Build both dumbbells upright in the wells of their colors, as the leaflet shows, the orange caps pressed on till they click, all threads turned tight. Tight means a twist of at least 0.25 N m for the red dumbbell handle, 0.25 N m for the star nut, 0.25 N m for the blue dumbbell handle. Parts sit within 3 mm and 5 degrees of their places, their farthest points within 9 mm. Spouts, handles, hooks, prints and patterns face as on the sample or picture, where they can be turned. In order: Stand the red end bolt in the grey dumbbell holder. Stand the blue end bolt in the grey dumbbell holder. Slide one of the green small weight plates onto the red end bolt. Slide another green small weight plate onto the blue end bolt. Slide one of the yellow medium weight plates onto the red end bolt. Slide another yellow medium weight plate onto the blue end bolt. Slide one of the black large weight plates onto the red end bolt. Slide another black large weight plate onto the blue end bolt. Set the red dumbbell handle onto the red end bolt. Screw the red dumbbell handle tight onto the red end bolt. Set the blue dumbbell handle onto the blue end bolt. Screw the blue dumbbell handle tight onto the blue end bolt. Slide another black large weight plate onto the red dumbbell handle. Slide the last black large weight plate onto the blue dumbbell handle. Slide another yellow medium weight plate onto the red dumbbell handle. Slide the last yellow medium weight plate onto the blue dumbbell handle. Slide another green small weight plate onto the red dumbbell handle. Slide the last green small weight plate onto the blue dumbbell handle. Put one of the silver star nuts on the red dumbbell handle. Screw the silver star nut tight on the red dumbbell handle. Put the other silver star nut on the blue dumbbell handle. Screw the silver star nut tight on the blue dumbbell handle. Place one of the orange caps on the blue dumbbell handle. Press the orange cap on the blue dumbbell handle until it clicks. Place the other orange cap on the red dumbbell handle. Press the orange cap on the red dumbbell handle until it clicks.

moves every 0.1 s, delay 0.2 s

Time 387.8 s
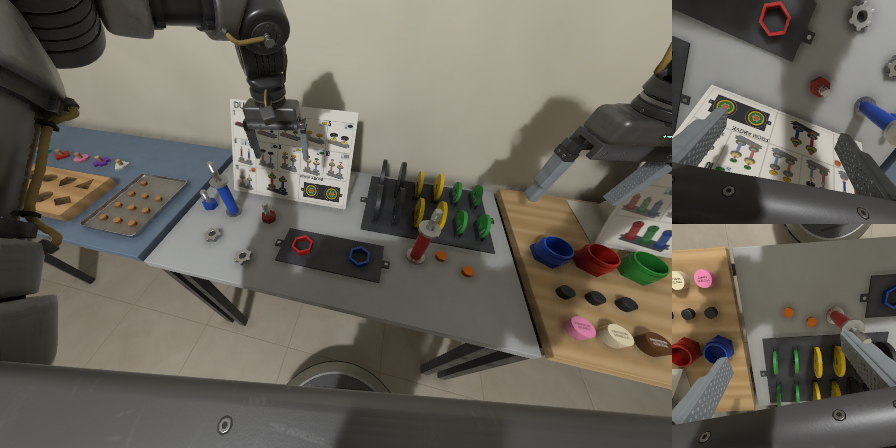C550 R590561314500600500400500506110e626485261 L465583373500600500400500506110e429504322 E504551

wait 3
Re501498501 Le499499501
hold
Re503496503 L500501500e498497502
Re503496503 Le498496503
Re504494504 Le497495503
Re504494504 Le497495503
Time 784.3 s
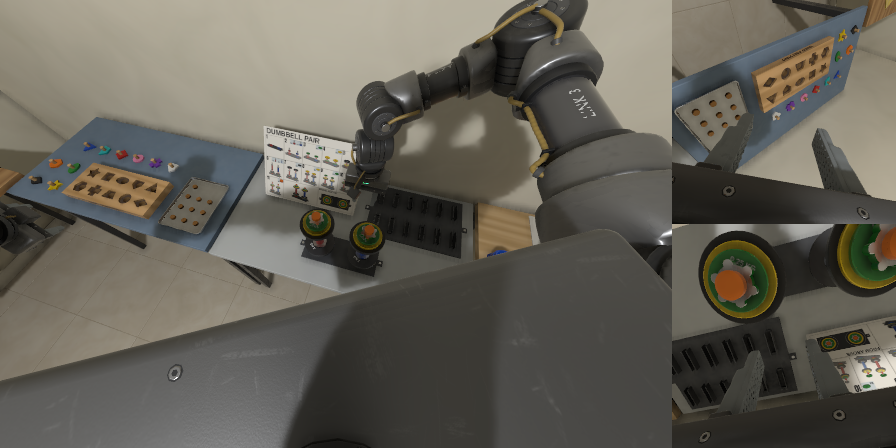C561 R520643346500600500404500528043e572544349 L321619317456571556443430544061e341550218 E486562

hold
hold
hold
hold
hold
hold
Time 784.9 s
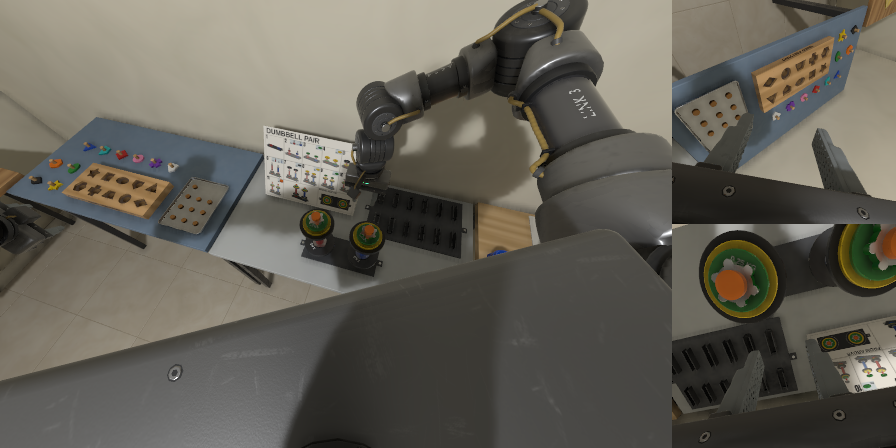C561 R520643346500600500404500528043e572544349 L321619317456571556443430544061e340550218 E486562

hold
hold
hold
hold
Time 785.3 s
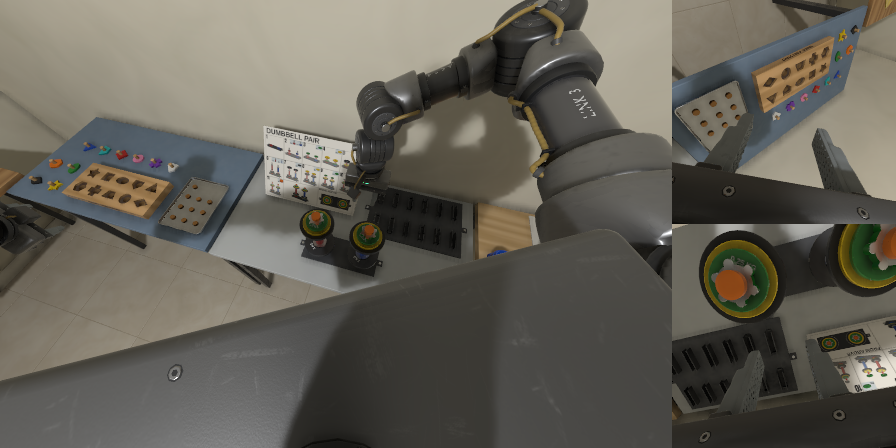C561 R520643346500600500404500528043e572544349 L321619317456571556443430544061e340550218 E486562

done
